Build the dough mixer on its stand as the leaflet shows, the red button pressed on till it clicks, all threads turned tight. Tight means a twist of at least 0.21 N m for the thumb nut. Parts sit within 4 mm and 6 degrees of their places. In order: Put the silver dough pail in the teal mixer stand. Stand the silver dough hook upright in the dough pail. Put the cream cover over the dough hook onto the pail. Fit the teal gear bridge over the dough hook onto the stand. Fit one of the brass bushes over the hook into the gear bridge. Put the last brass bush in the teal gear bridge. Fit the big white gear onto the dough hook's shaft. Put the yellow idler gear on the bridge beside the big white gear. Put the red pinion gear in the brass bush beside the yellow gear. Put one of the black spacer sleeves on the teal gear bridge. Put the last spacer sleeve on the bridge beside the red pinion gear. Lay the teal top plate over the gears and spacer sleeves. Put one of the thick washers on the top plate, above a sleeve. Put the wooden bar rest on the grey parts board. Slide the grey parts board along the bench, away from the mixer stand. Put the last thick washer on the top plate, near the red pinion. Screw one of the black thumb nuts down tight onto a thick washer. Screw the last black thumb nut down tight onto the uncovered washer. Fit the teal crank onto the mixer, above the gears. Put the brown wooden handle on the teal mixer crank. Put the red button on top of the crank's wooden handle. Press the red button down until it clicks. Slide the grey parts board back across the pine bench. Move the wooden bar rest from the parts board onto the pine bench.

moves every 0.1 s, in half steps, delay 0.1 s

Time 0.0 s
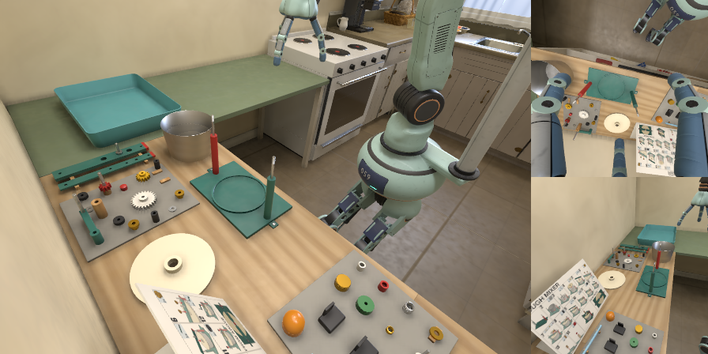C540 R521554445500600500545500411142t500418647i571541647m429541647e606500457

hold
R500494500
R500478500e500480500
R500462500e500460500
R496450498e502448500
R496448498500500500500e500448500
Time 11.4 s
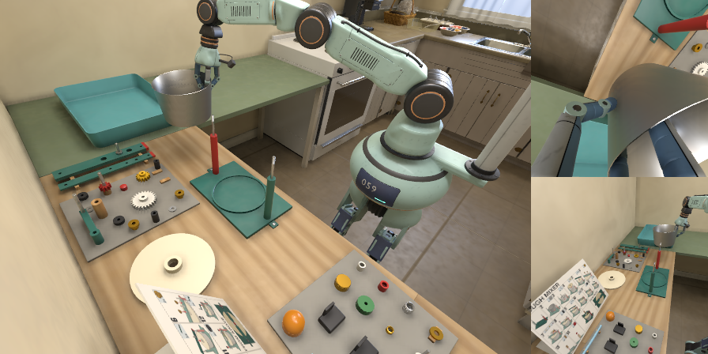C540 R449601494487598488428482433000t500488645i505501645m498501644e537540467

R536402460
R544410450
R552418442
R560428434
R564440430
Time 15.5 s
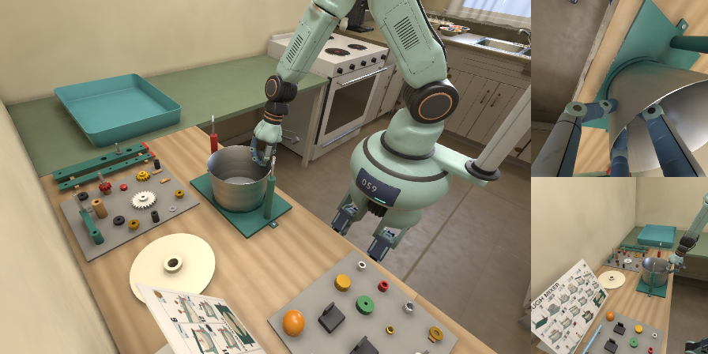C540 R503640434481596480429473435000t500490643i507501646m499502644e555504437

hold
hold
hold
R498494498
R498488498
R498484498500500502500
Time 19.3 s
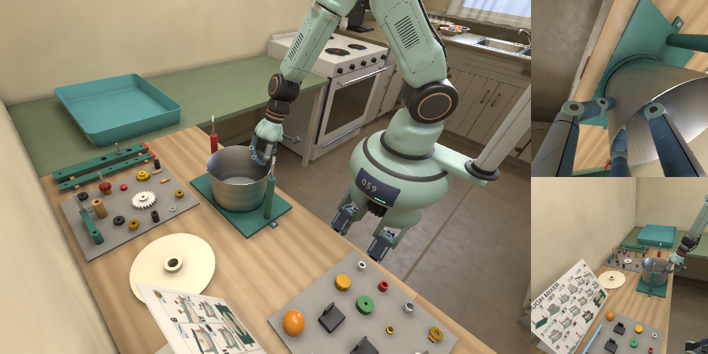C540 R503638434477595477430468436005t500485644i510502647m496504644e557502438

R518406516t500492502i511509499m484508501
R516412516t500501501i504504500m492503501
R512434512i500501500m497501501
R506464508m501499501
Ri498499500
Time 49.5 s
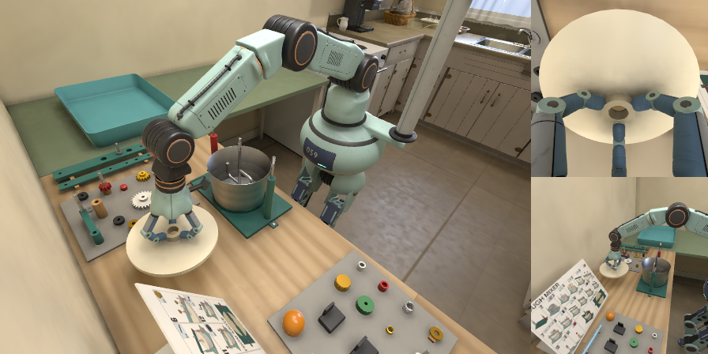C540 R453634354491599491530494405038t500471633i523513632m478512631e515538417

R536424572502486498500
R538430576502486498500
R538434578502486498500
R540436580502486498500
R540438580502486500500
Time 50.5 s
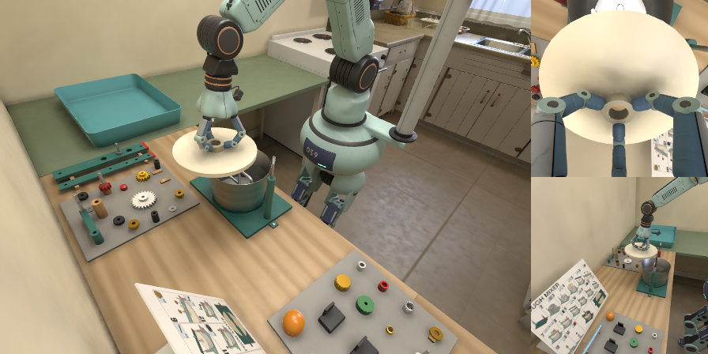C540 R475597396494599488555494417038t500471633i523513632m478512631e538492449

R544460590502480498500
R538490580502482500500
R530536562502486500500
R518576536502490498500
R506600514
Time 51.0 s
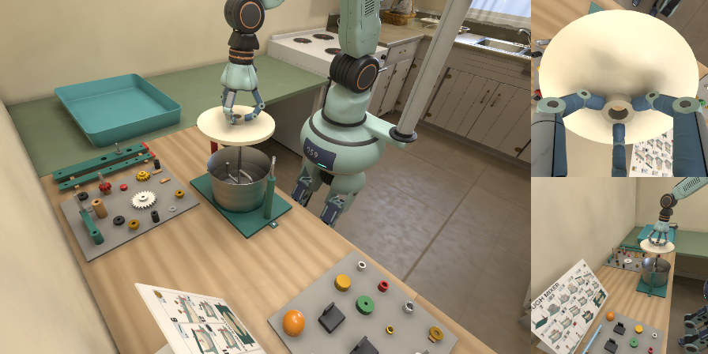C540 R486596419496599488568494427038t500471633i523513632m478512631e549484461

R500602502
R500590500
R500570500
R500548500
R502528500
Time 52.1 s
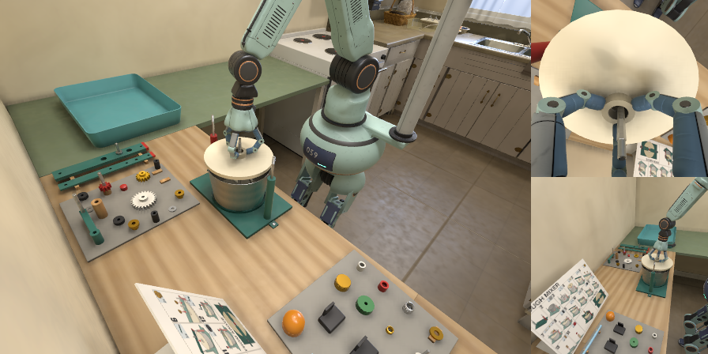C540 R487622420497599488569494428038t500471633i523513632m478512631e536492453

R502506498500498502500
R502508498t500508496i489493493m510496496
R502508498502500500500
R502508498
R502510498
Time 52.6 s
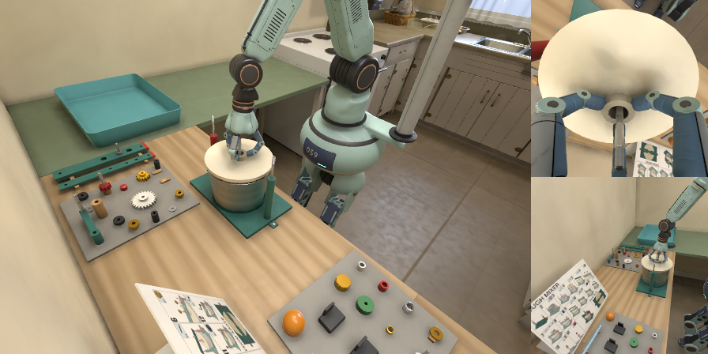C540 R487624419496599489569495428038t500471633i523513632m478512632e535492452

R502510498
R502510500
R500510500
R500510500
R500508500
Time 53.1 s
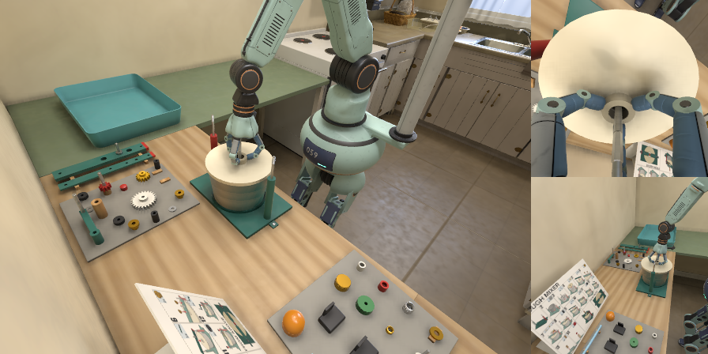C540 R487627419496599489569495428038t500471633i523512632m478512632e533494451

R500508500
R500508500
hold
R500500500
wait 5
R500500502t500505498i492495495m507496497
R500498502t500502499i497499499m502499499
Rt500499500i501501500m499501500
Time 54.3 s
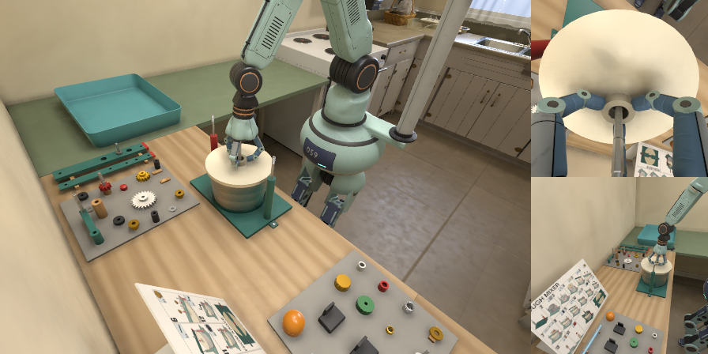C540 R487628419496599489569495428038t500471633i523512632m478512632e532495450

R500494500t500496500i503502500m497502500
R500482500t500494502i505503501m495503501
R498470498500502500500t500489510i513508514m487508514
R492466496500518498500t500483514i513508513m486508513
R486470494500538496500t500487510i513508511m486508511
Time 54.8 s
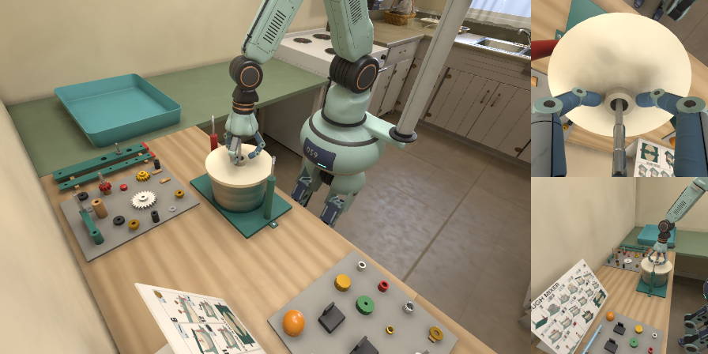C540 R487624419496599489567494426058t500462639i532518640m469518640e534493452

R480478490500554492500t500493505
R472484486498566490500t500499501
R466490482498572490500
R464496482500572490500
R462500480500574490500
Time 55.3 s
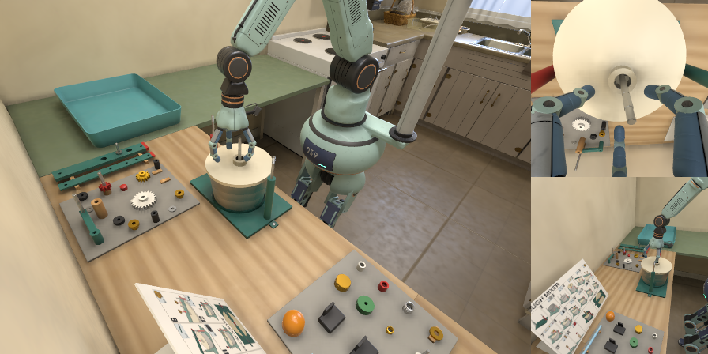C540 R480619415498599490516490402080t500452647i542524647m458524646e534493452

R460500480500574492500
R458502480500574492500
R456504478500572492500
R454504476500572492500
R454506478500572492500
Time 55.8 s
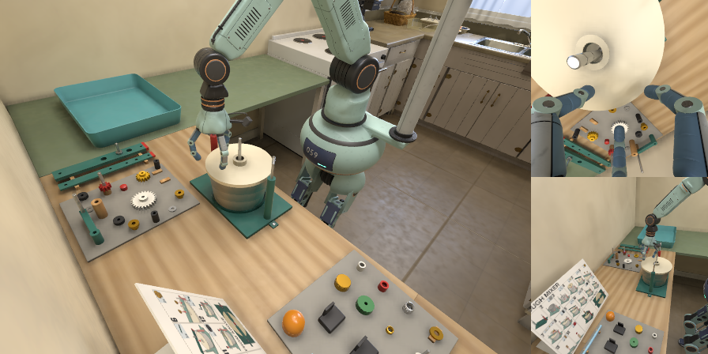C540 R468619410500600491448493415080t500452647i542524647m458524646e526499448

R456508478500574492500
R456508478500574492500
R456508478502572492500
R456510478502572492500
R456512478502572492500
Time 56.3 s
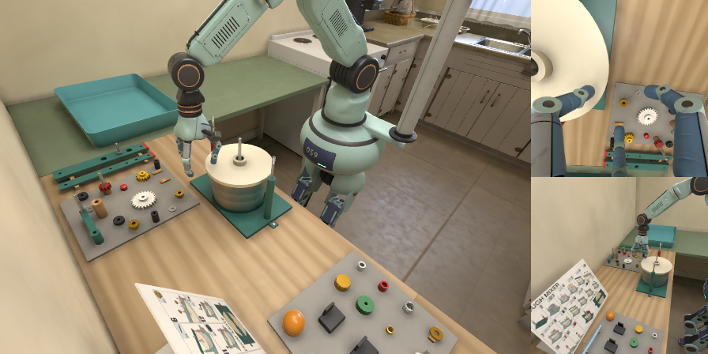C540 R456621404503600492405500467080t500452647i542524647m458524646e518508443

R458512480502574492500
R460514482504572492500
R462516482504572492500
R466518484504572494500
R470522486504572494500
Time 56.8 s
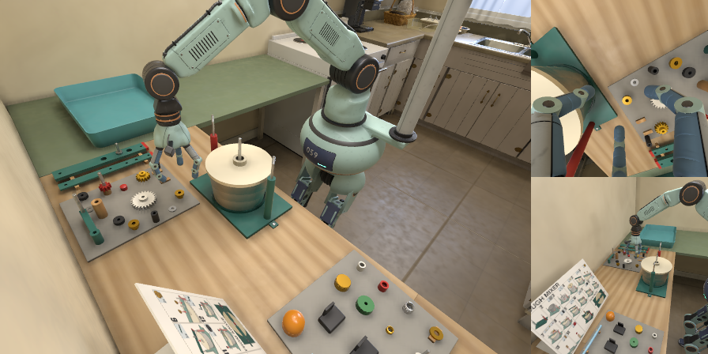C540 R444625398506600493409508542080t500452647i542524647m458524646e508522439

R476528488504564494500
R482534490502552496500
R490536494502530498500
R496534498
R500522500
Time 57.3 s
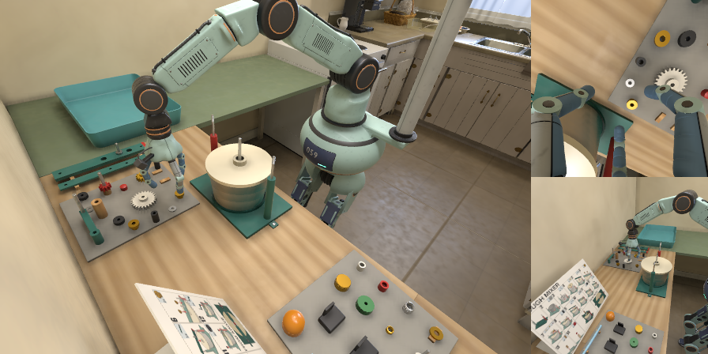C540 R440633396507600493432510573080t500452647i542524647m458524646e503530437

R500506500
hold
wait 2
B500499500
B500497500
B500494500
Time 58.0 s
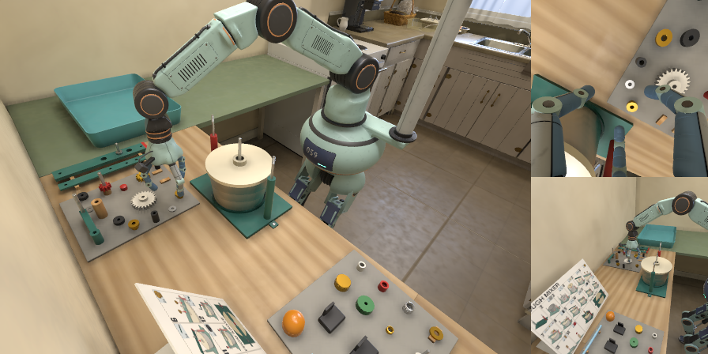C540 R440635396507600493432509573080t500452647i542524647m458524646e502532437

B500490500
B500486500
B500483500
B499480500
B499478500
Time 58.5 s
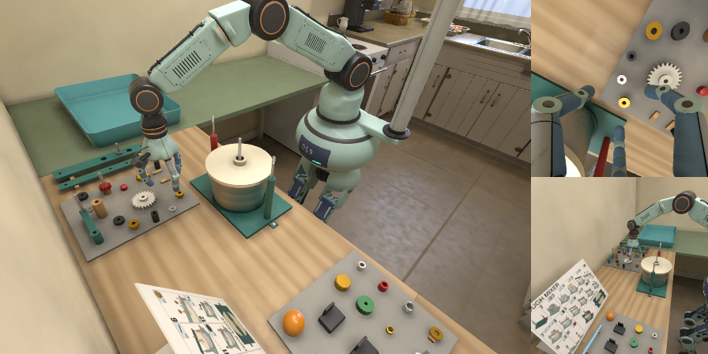C540 R435635401507600493432509573080t500452647i542524647m458524646e499531441

B500475500
B500473501
B499470501
B499468500
B499466500
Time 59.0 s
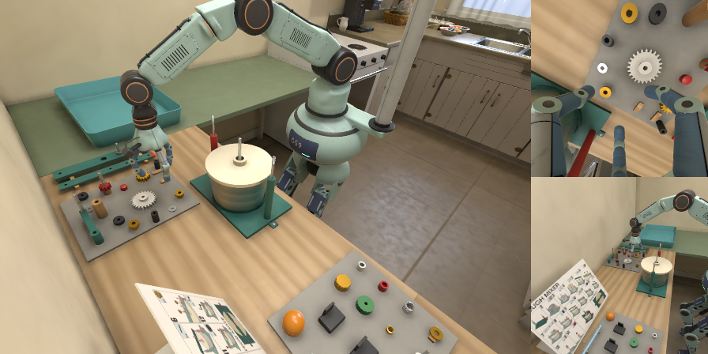C540 R425635412507600493432509573080t500452647i542524647m458524646e489531451

B500465500
B500464500
B499463500
B499462501
B499461501
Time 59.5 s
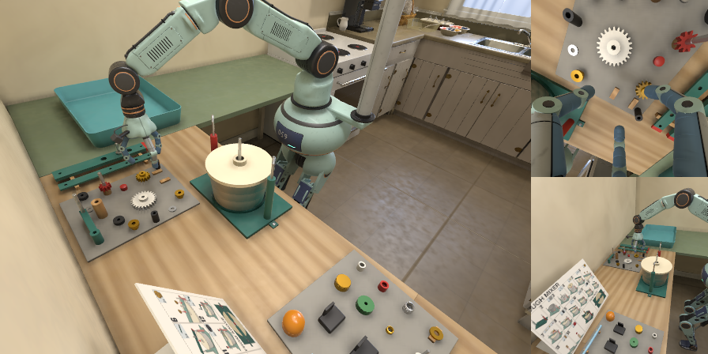C540 R412635427507600493432510573080t500452647i542524647m458524646e476531466

B499461500
B500462500
B500463500
B499463500
B499464500
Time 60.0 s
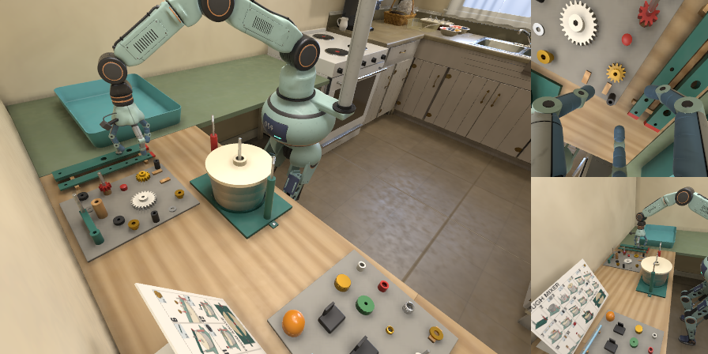C540 R397635442507600493432510573080t500452647i542524647m458524646e461531481

B499466501
B500468501
B500470500
B499472500
B499474500
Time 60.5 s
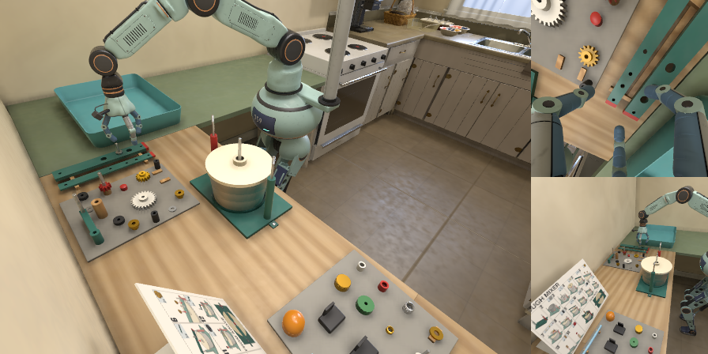C540 R385635455507600493432510572080t500452647i542524647m458524646e449531495

B500477500
B500480500
B500483500
B500486500
B500489500
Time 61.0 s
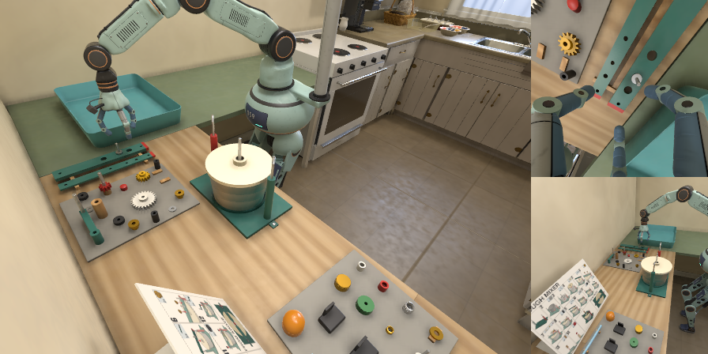C540 R377635463507600493432510572080t500452647i542524647m458524646e441531504

B499492500
B499496500
hold
hold
hold
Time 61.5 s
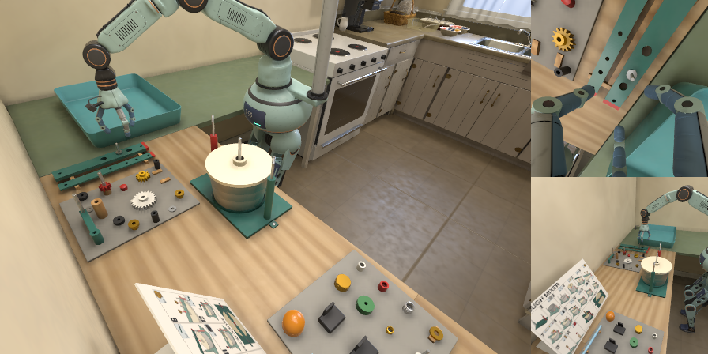C540 R376635466507600493432510572080t500452647i542524647m458524646e438532507

hold
hold
R494492496
R486488490
R470502482
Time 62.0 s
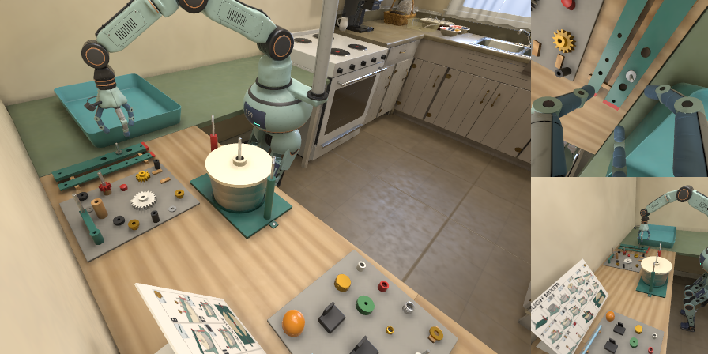C540 R375634465507600493432510572080t500452647i542524647m458524646e438532506

R454520472498502500500
R446534466
R448540468
R466538480
R484530490
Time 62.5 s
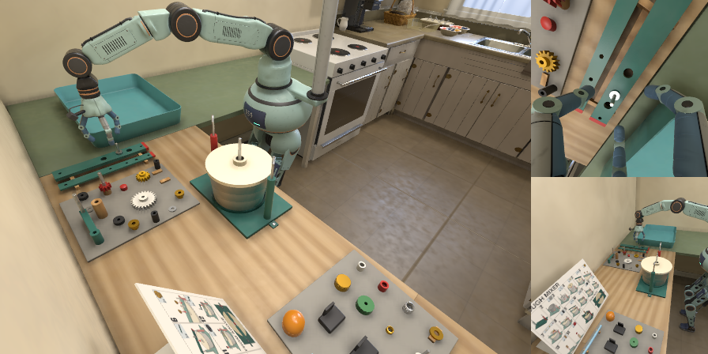C540 R363641458507599493432510573080t500452647i542524647m458524646e432552503

R494514496
R498504498500502500500
hold
R500502500
hold
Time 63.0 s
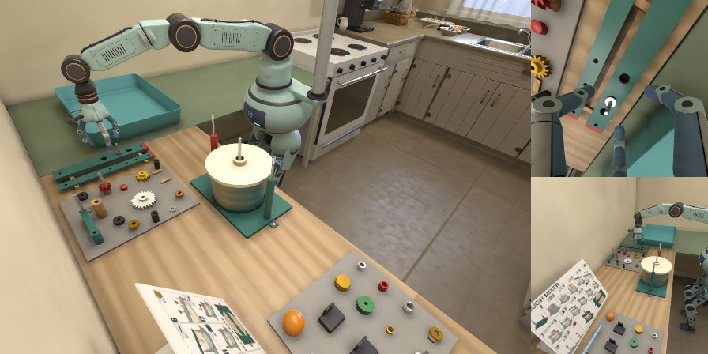C540 R362644457507599493433510574080t500452647i542524647m458524646e431560503

hold
R498516500
R498536500
R498552500498498500500
R498558500
R500550500
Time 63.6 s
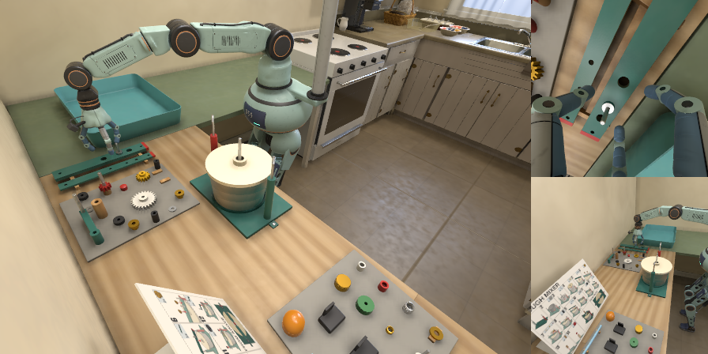C540 R361652457507599492432511573080t500452647i542524647m458524646e430568503

R500538500
R500522500
R500514500
R500506500
hold
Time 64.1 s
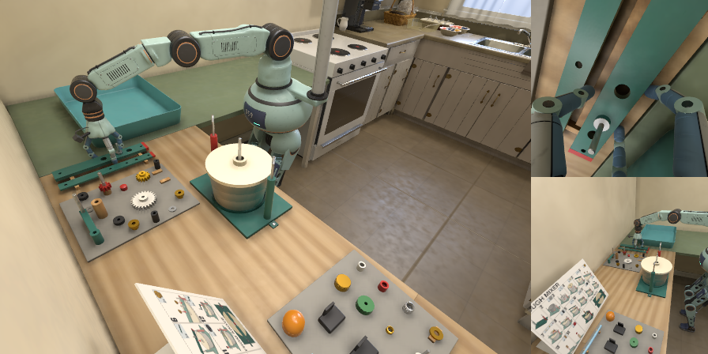C540 R361660457507599492432511573080t500452647i542524647m458524646e430573502

hold
hold
hold
Rt500521500i496498500m504498500
Rt500515504
Rt500515504i496498500
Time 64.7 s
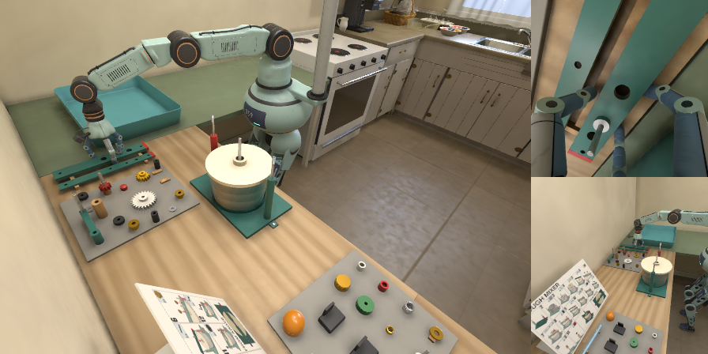C540 R361660457507599492432511573073t500460647i540523647m460523646e430573502

Rt500512504i496497500m504497500
Rt500514503i495496500m505495501
Rt500518500i494494499m507492500
Rt500521498i493492499m508490500
Ri493490498m509488499
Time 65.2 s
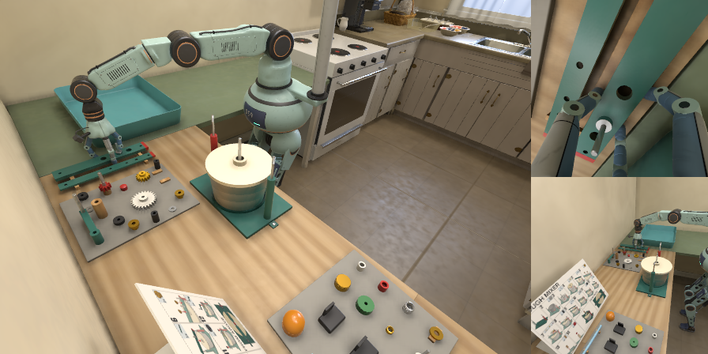C540 R362660457507599491432511573067t500465655i538524647m462524647e430573502

Ri493488497m509486497
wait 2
R498502500
R498498500
R498490500
R498480500
R498470500
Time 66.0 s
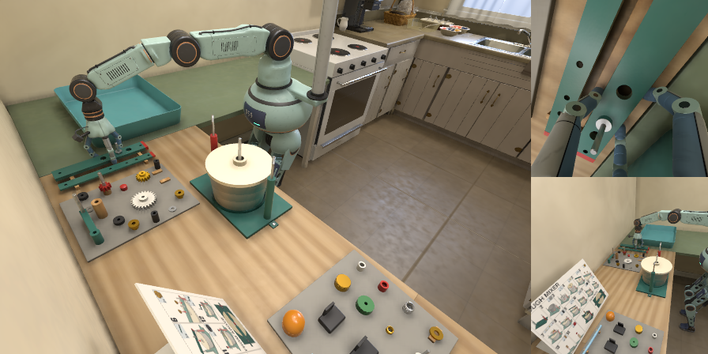C540 R361659457508599492432511573065t500465656i537523646m463523647e430573503

R500466500
R500462498
R500464500
R500472500
R500482500
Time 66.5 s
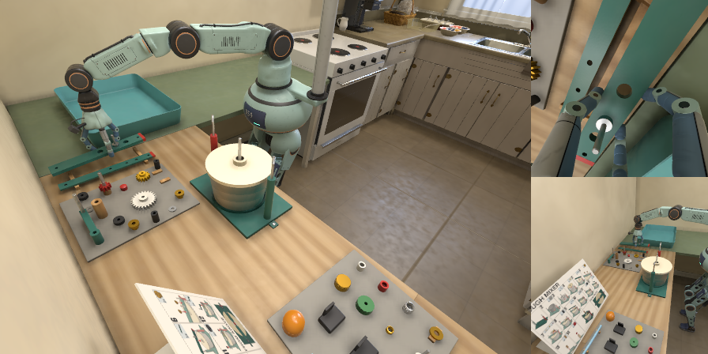C540 R361650457507599492432511573065t500465656i536522646m463523647e430565503

hold
hold
hold
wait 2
R508504506498502504500
R516514512496502506500
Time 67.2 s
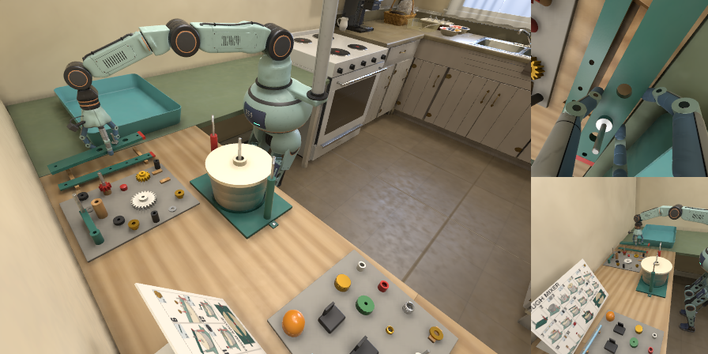C540 R361649457507599492433511573065t500465656i536522646m463523647e430564503

R524524518494502506500
R526532522494502506500
R518530514
R508524506498500502500
R502518502
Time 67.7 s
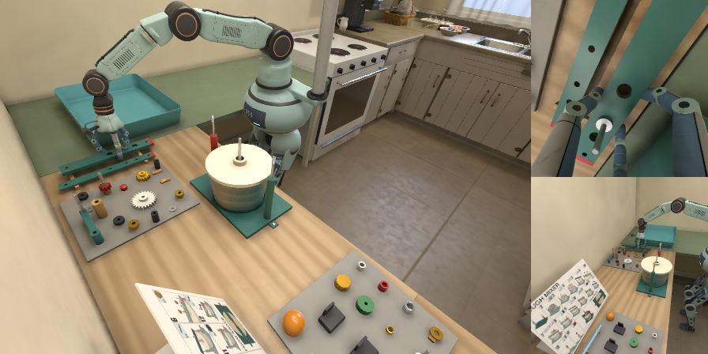C540 R367658461502599488433510574065t500465656i536522646m463523647e432552504

R500508500498500500500
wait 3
R500500500
R500502500
hold
hold
Rt500506495i484489495m517488495
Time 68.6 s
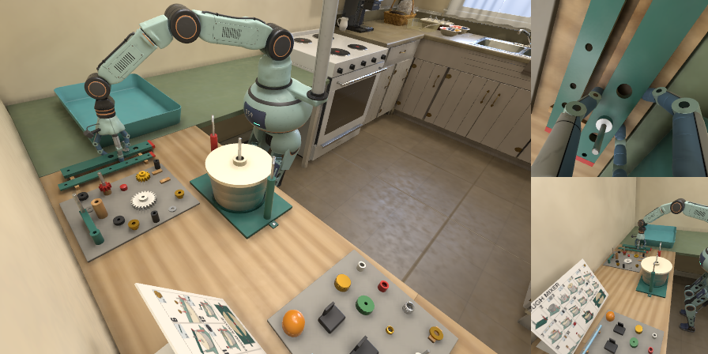C540 R367659461503599488433511574065t500465656i536522646m463523647e431554504

Rt500499491i467480485m534478485
R500496502t500515486i456473472m545472472
R496490502t500519489i466477477m535477476
R486492494502500498500t500529488i476480472m524481471
R480500486506498494500t500536481i490485486m509485486
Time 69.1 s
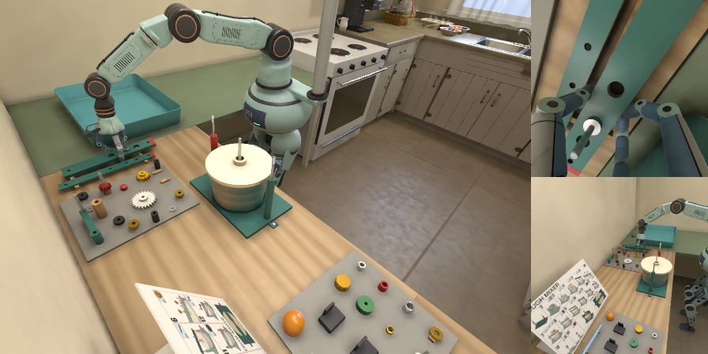C540 R366659461503599488433511574030t500452648i506509633m494509634e431553504

R478504482506498494500t500530485i489488486m511489486
R480504482504500496500t500524489i494493493m506493493
R488504490t500518493i498494498m502495498
R496504496t500515495i500494499m500495499
R498500500500500500500t500513496i501494499m500495499
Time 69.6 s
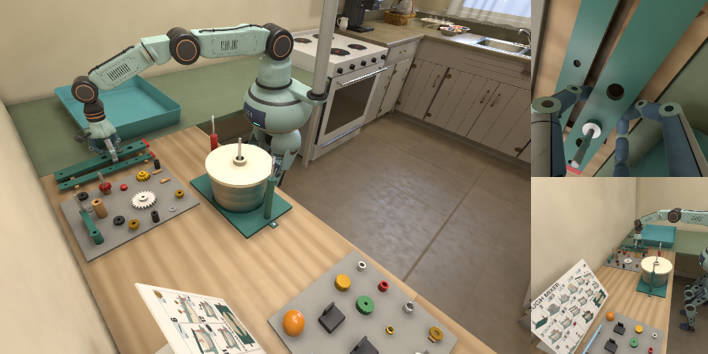C540 R362661457507599492433510574031t500452644i506509631m493509631e430571502

Rt500512497i501494499m499495499
Rt500512497i501495499
Ri501495500
Rt500511497i502495500m499495499
Rm498496499
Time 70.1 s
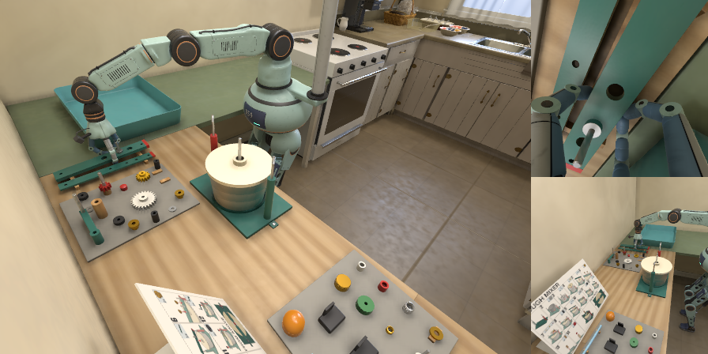C540 R361661457506599492433510574032t500451643i507509631m492509632e430572502

hold
Ri502496500m498496500
R502498500t500510498
R506498504500500498500
R510496508
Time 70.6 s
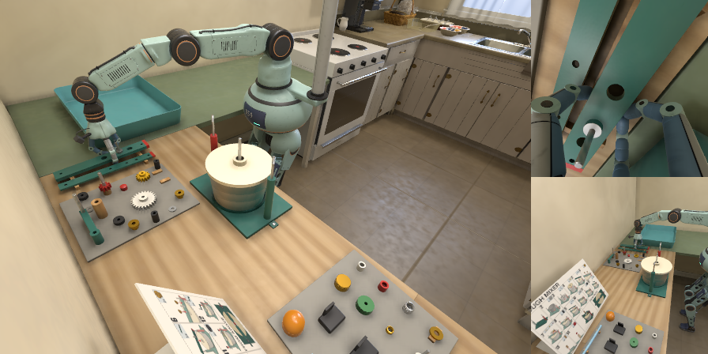C540 R362661457507599492433510574033t500452643i507510632m492510632e430572502

R512496512
R516496516i502496500
R516496516
R512496512
R508498506
